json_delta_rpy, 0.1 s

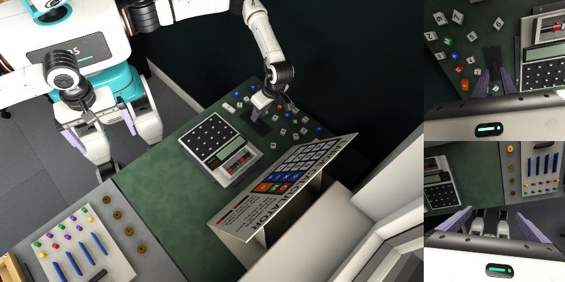R 373 8 254, 0 0 -100, 0 -100 0, 128. L 359 510 56, -19 -6 -98, 27 -96 1, 32. Base. Camera 874 121 905, -49 19 -85, 41 91 -3

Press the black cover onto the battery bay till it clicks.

{"left": {"position": {"x": 0.5, "y": 0.9, "z": -2.7}, "rotation": {"roll": 0.2, "pitch": 0.4, "yaw": 0.5}}}
